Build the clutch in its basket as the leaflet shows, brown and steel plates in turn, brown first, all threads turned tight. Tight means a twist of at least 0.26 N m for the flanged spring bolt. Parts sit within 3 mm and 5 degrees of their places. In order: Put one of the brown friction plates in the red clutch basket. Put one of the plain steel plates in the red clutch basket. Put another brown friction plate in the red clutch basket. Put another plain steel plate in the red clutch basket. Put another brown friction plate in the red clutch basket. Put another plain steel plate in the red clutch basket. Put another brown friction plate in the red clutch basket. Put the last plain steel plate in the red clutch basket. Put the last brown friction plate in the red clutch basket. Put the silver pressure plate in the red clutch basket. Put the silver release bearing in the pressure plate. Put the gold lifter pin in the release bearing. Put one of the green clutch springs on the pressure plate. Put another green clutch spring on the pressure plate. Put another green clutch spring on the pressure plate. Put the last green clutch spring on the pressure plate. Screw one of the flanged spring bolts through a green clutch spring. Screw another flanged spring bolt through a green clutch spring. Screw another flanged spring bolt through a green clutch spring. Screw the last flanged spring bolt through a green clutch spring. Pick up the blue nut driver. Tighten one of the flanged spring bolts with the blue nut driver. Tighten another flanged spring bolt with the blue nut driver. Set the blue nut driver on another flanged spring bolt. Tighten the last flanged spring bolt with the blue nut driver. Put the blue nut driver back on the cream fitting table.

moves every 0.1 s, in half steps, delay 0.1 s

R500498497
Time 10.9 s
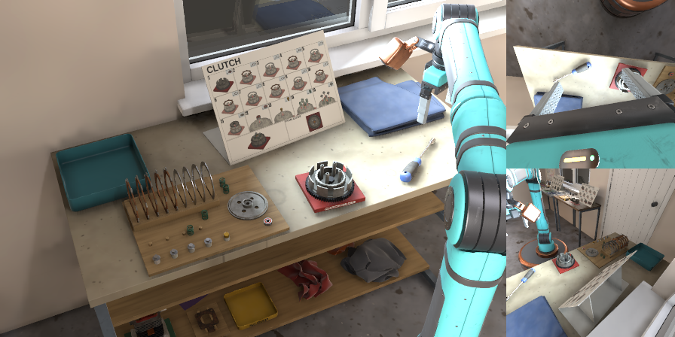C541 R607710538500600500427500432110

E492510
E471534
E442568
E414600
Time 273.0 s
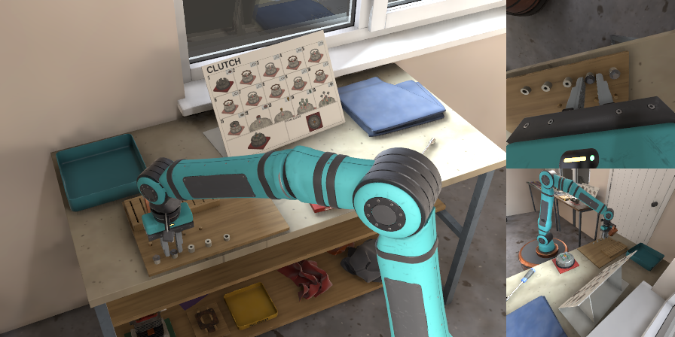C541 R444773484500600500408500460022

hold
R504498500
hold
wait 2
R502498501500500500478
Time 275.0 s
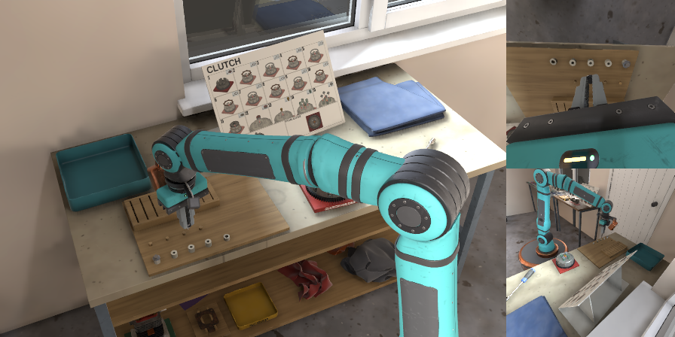C541 R459754493500600500430500428009

R645486585500392500500
R648488586502392499500
R647488585502392499500
R648488586501392497500
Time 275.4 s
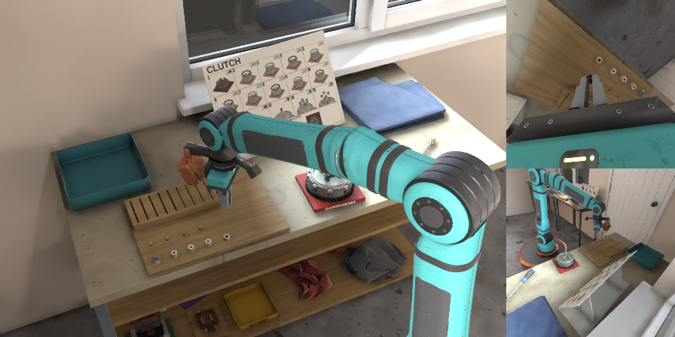C541 R483752508499600500486500401009

R646488588502390498500
R647488588502390498500
R647488587502392498500
R648488586501392498500
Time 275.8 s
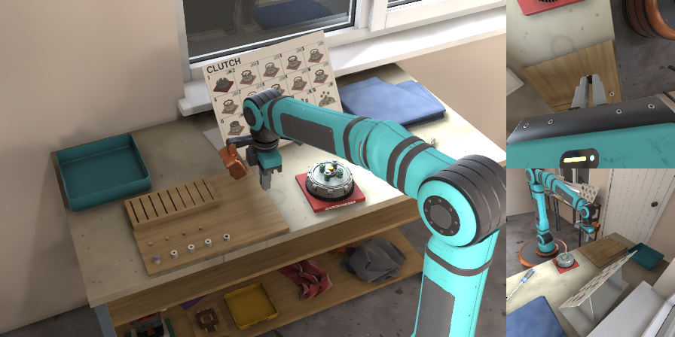C541 R505751521499600500540500409009

R650490581502392496500
R652492575502392497500
R653496565503392497500
R651500554501398497500
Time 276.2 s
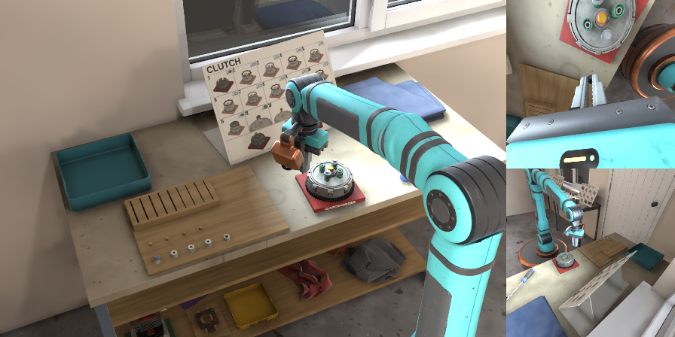C541 R533749535499600500590501457009

R630508540501412497500
R603518530501432498500
R561522516502458498500
R531522508
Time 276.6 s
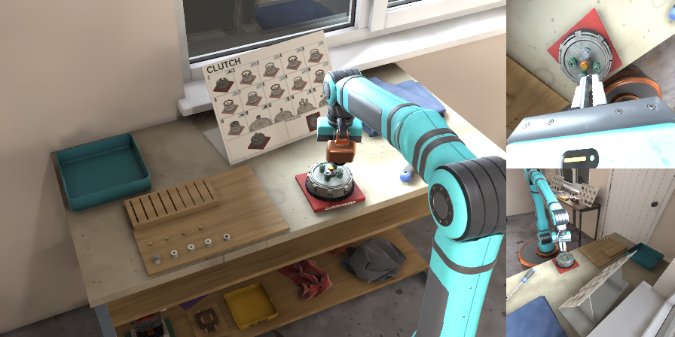C541 R552752541499600500600501499009

R510514502
hold
R500500498
hold
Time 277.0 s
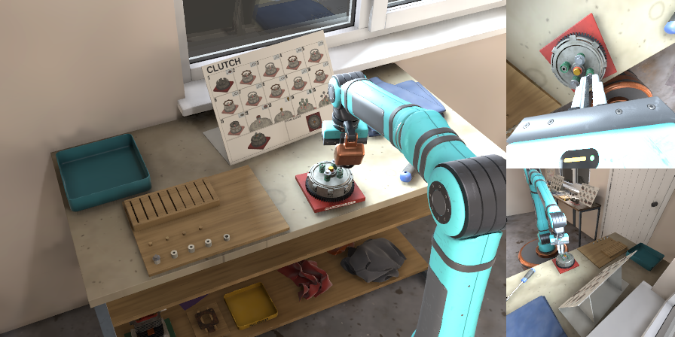C541 R553754542500600500600500502009

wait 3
R498498496
hold
hold
R498496498
hold
hold
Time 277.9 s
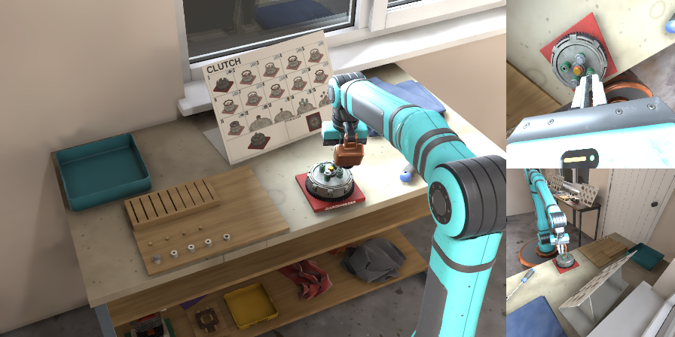C541 R552754542500600500600500502009

R500498498
R500500498
R500502498
R500504498
R500506498
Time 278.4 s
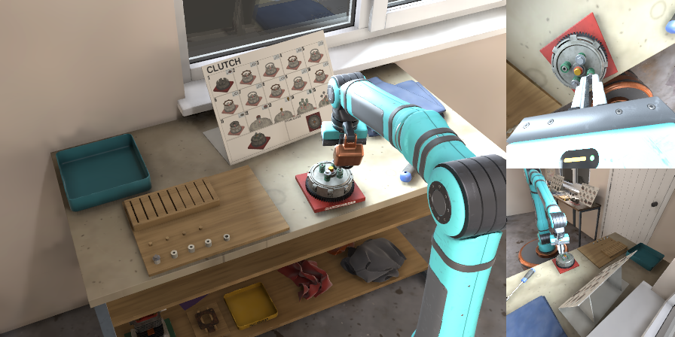C541 R552754542500600500600500502009

R500508496
R500508496
R500506496
hold
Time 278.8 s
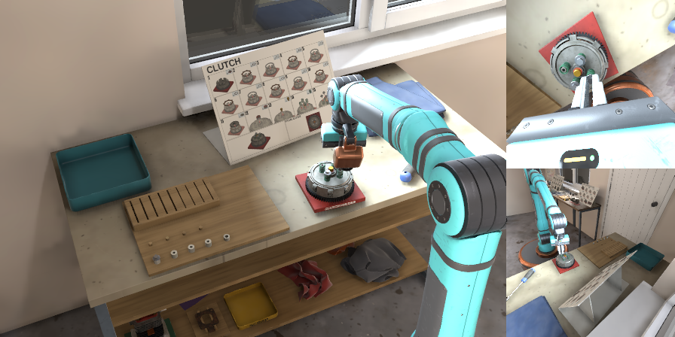C541 R552756542500600500600500502009

R500500498
hold
hold
R500498498500544500500
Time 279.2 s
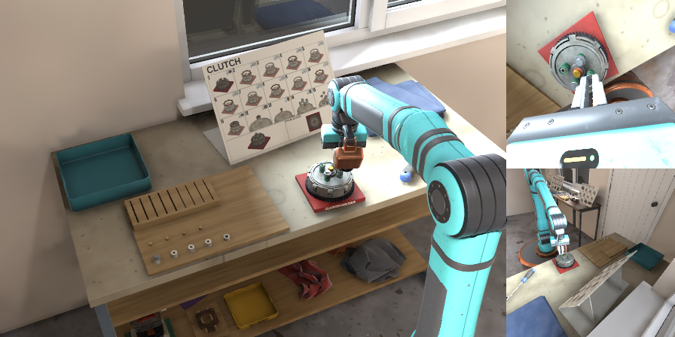C541 R552756542500600500600500502009

R500498498500590500500
R500498498500626500500
R500498498500636500500
R499498498500638500500
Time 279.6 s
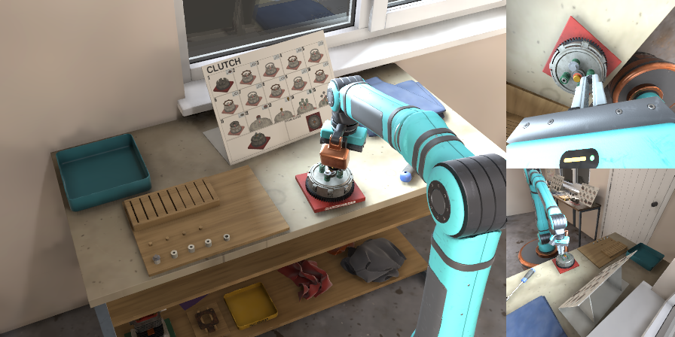C541 R552756542500600500589500454009

R499498498500638500500
R500496497500640500500
R499496497502640501500
R501496498502640501500
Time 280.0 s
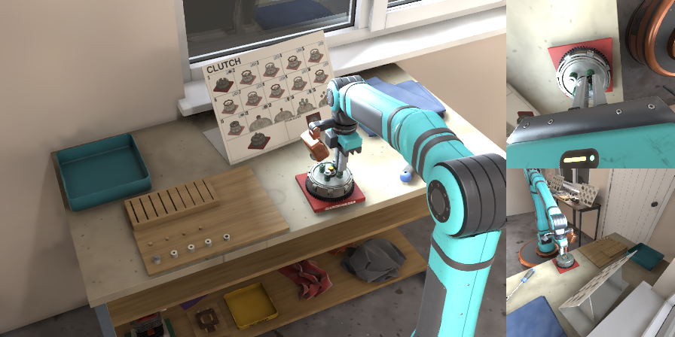C541 R552756542500600500518500402009

R500496498502638500500
R500496498500638500500
R500496498500638500500
R499496498500640500500
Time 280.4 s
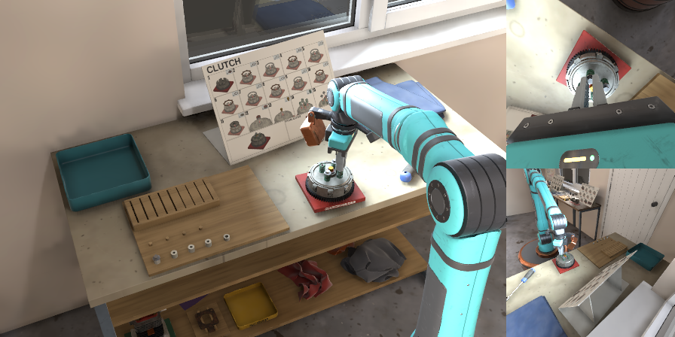C541 R552756542500600500441500419009

R500496497502640499500
R500496497501640499500
R499496497500640500500
R499496497500640500500
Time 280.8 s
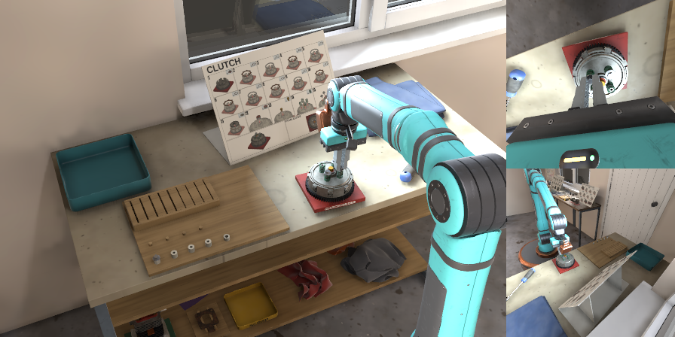C541 R552756542500600500402500478009

R500496498500638500500
R500496498500638500500
R499496498500638500500
R499496498500640500500
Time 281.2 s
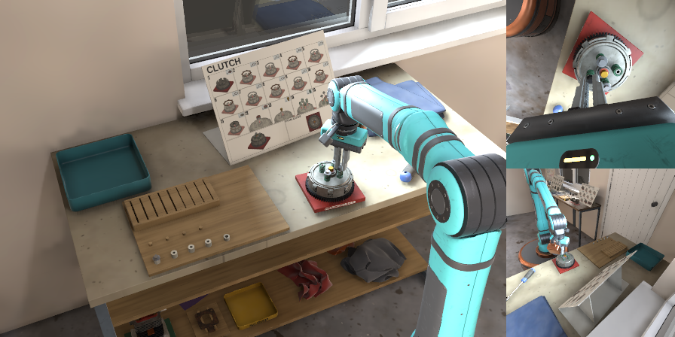C541 R552756542500600500417500556009

R500496497500640500500
R500496497500640500500
R499496497500640500500
R499496498500640500500
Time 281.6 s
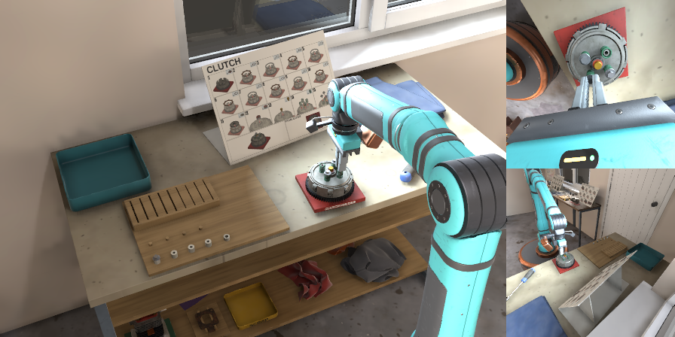C541 R552757542500600500494500600009

R498496498500640500500
R500496498500638500500
R499496498500638500500
R499496498500618500500
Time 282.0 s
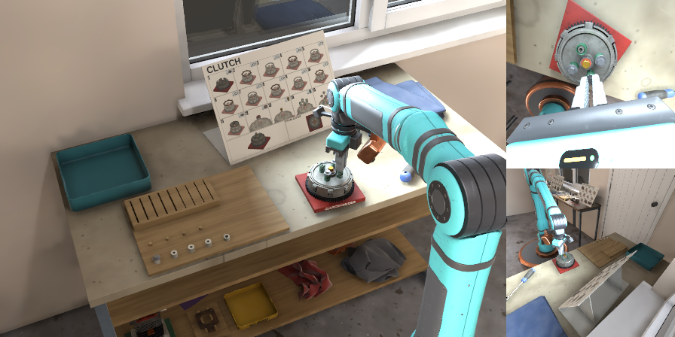C541 R552757542500600500568500573009

R499496499500576500500
R500496497499516502510
R499496497499446502507
R499496497500396500500
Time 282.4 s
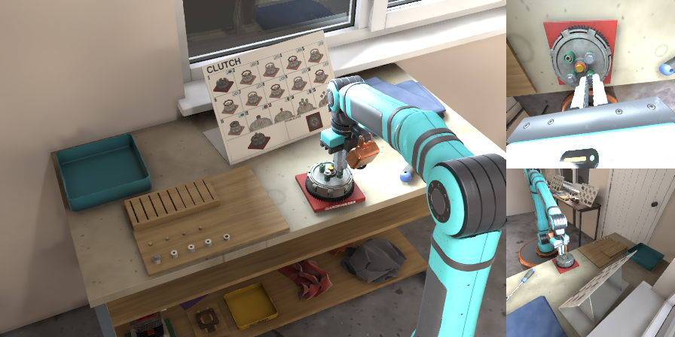C541 R552756542500600500583500556017

R499496497500368500500
R500498497500360500500
R501498497500358500500
R499498498502358499500
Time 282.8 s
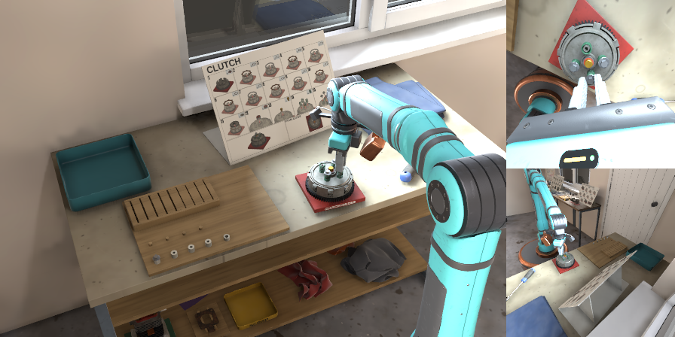C541 R552756542500600500529500596016

R500496498502358500500
R500496498502358500500
R500498498500358500500
R501498498500358500500
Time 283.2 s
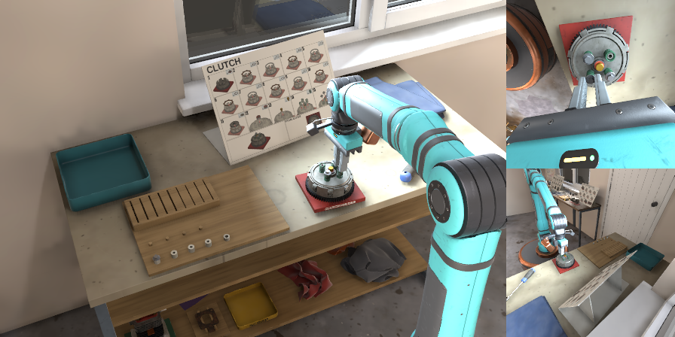C541 R552756542500600500449500586016

R500498497500358500500
R500496497500358500500
R500496496500358500500
R501498497500358500500
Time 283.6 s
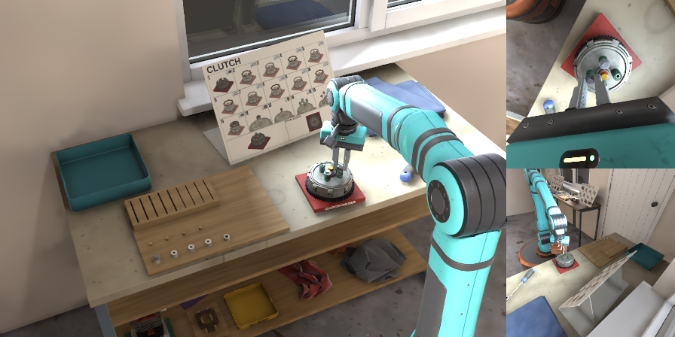C541 R552756542500600500402500520016

R500498498500358502500
R500498498500358502500
R501496498500358500500
R499496497500358500500
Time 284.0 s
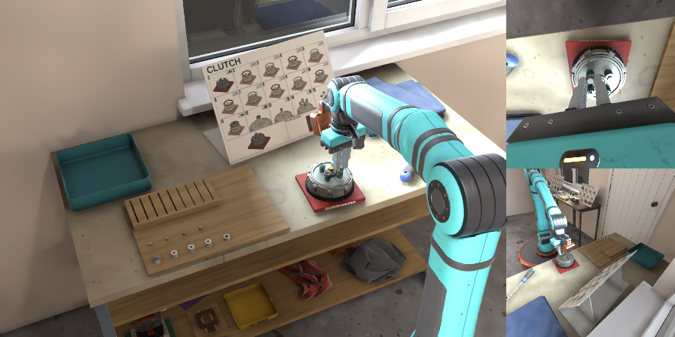C541 R552756542500600500419500441016

R500498497500358500500
R500498497500358500500
R501498497500358500500
R500496498500358500500
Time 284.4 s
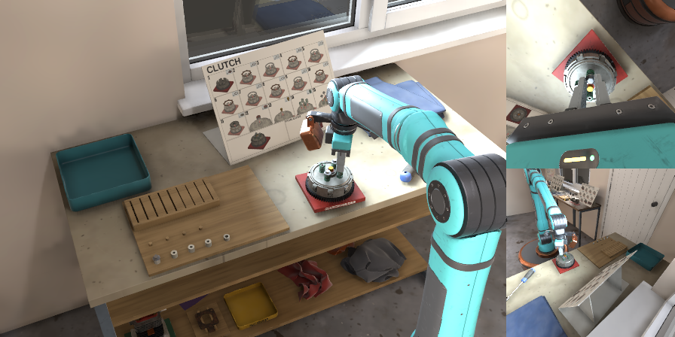C541 R552756542500600500489500401016

R500498498500358500500
R500498498500358500500
R501498498500372500500
R500496497500412500500
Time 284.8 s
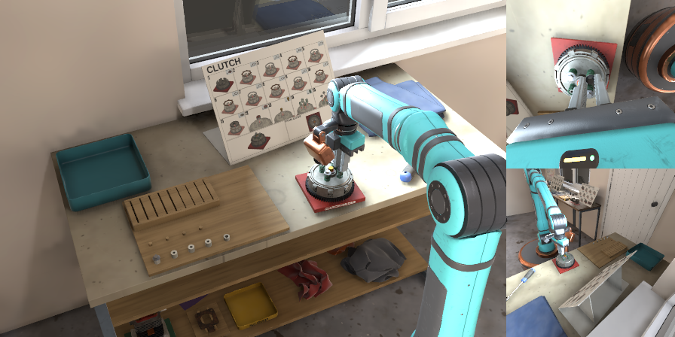C541 R552756542500600500572500431016

R500496497500470500484
R499498498500542500500
R499498498500596500500
R500498497500628500500
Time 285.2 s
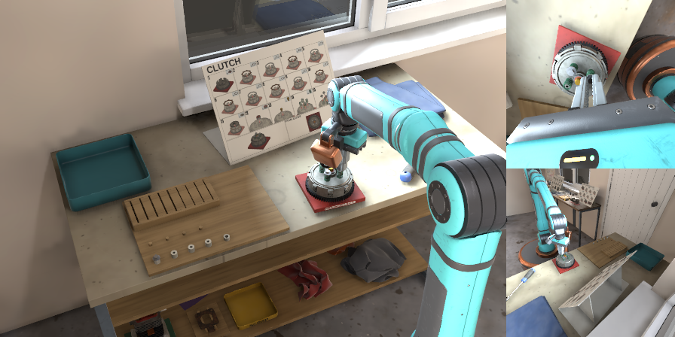C541 R552756542500600500574500433009

R500498497500640500500
R499498497500642500500
R499498497500642500500
R500498498500642500500
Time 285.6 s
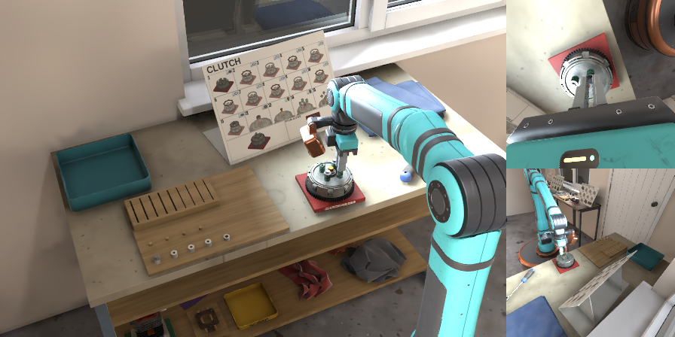C541 R552756542500600500493500400009

R500498498502642500500
R499498498502642501500
R499498498503642501500
R500498497500642500500
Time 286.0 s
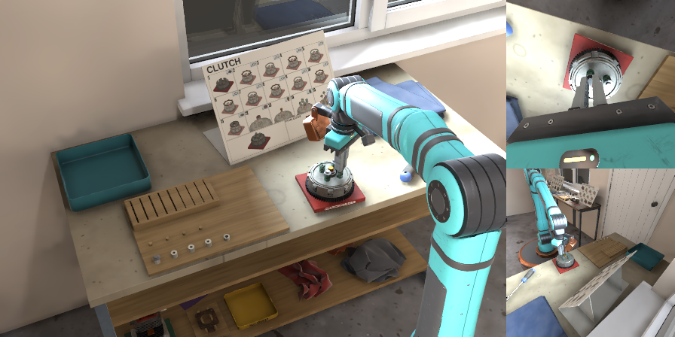C541 R552756542500600500429500430009

R500498497500642500500
R499498497500642500500
R499498498500642500500
R500498498500642500500
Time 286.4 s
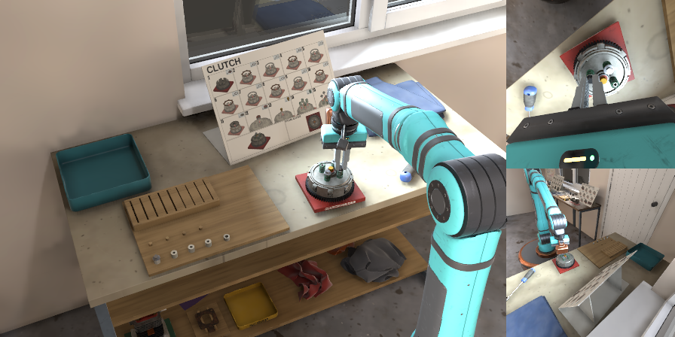C541 R552756542500600500400500505009

R500498498500642500500
R499498498500642500500
R499498498500642500500
R500498497500642500500
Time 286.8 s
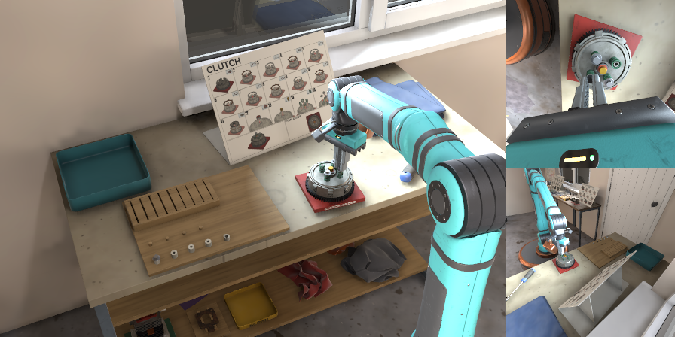C541 R552756542500600500437500577009

R499498497500642500500
R499498497500642500500
R498498498500642500500
R500498498500642500500
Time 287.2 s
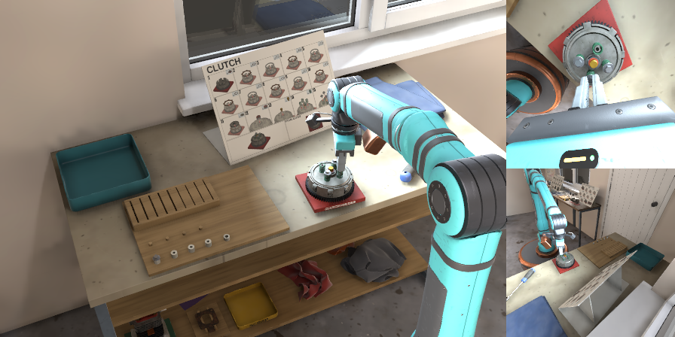C541 R552756542500600501525499597009

R500498498498642500500
R499498498498636501500
R499498498500596500500
R500498497500552500500
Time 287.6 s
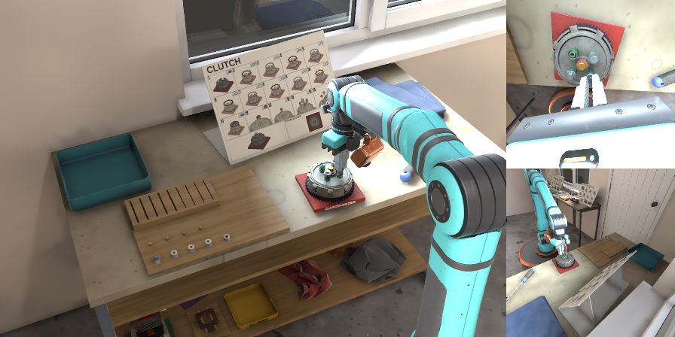C541 R552757542500600500582500558009

hold
hold
hold
hold
R499498497500454500510
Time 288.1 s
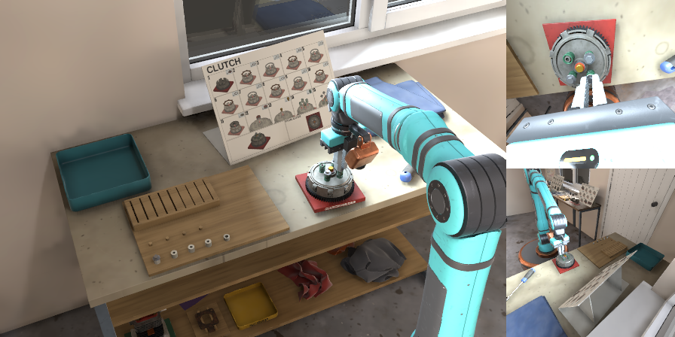C541 R552757542500600500589500546009

R499498497500408500507
R499498497500370500500
R500498497500360500500
R500498497501358502500
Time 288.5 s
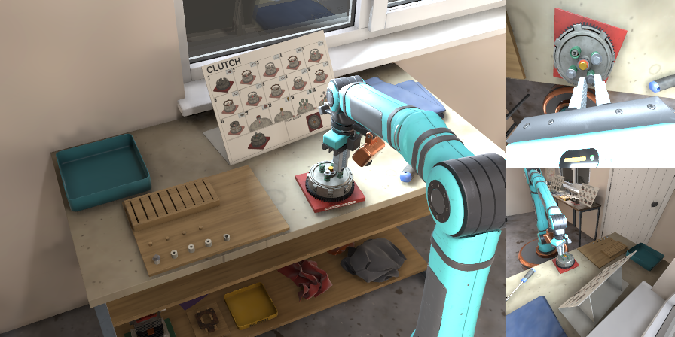C541 R552757542500600500563500577016

R501498497500358500500
R499496498500358500500
R500496498502358500500
R500496498502358500500
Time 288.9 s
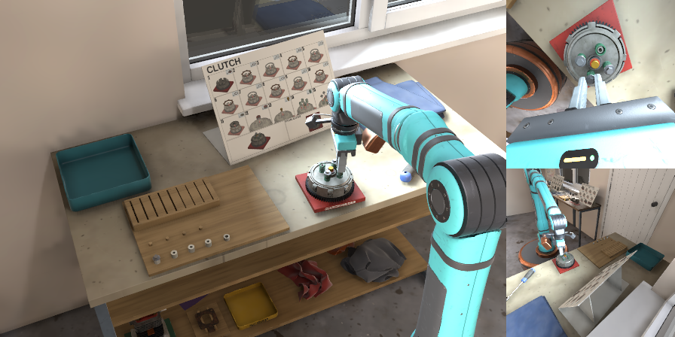C541 R552757542500600500486500599016

R501498498502358501500
R499498497500358500500
R500498497500358500500
R501498497500358500500
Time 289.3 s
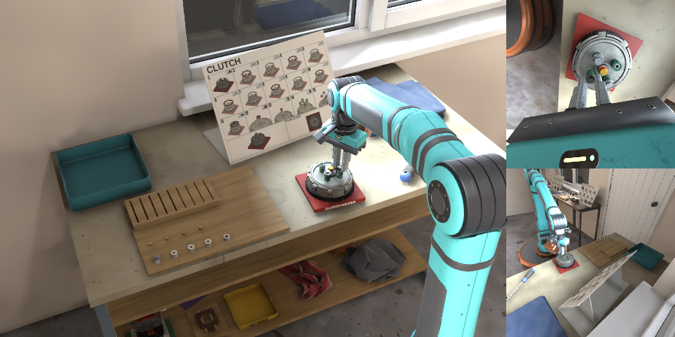C541 R552757542500600500417500556016

R501496497500358500500
R500496498500358500500
R500496498502358500500
R500498498502358500500
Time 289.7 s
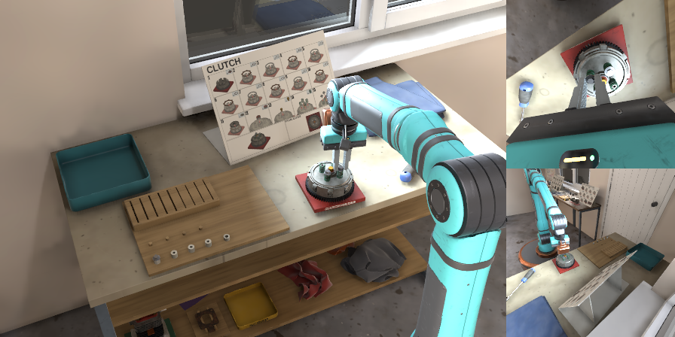C541 R552757542500600500403500477016

R499498497500358500500
R500498497500358500500
R500498497500358500500
R501498497500358500500
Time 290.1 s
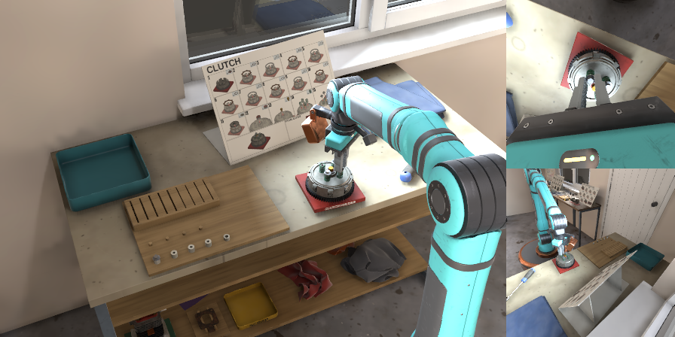C541 R552757542500600500452501412016

R499496498500358500500
R500498498500358500500
R500498498500358500500
R501498498498362499500
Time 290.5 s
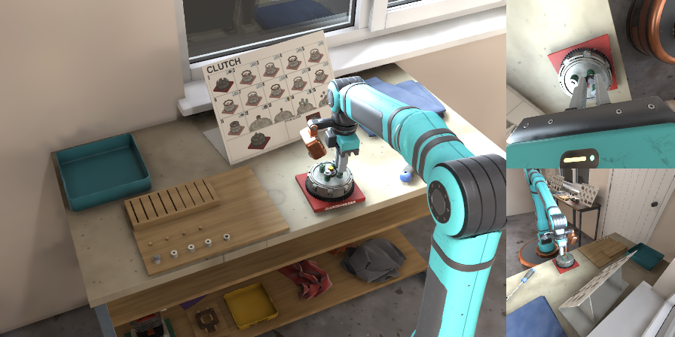C541 R552757542500600501532501405016

R499496497498396499500
R500496497500444500484
R500498497500514500500
R501498497500576500500
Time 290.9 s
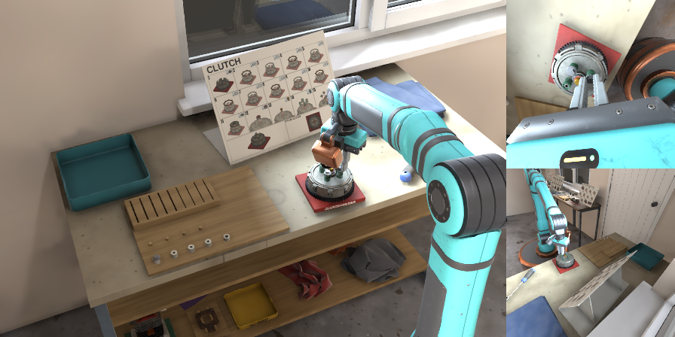C541 R552757542500600500583500444009

R500498497500620500500
R500498497500638500500
R500498497500642500500
R499498497500642500500
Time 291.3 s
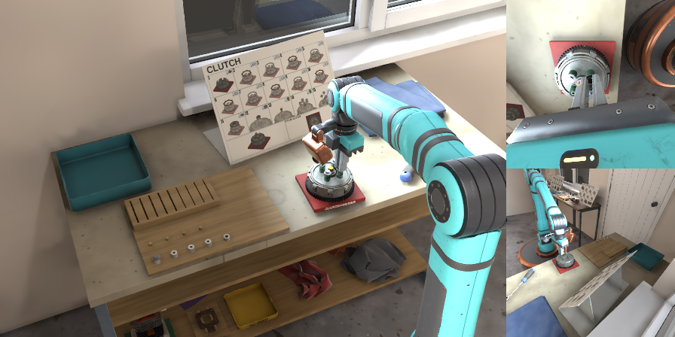C541 R552757542500600500542500409009

R500498498500642500500
R500498498500642500500
R500498498500642500500
R499498498502642499500
